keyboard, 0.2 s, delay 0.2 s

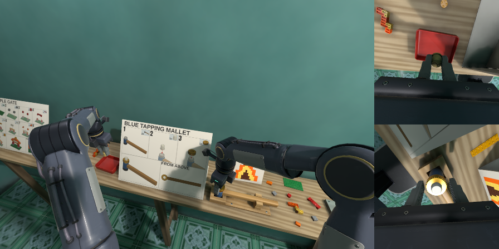R 139 599 366, 0 100 0, 62 0 79, 50. L -411 580 538, 0 100 0, 97 -1 -25, 19. Base. Camera 680, 0 60 80, 100 0 0

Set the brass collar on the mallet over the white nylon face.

R> f1 q24 L> x18
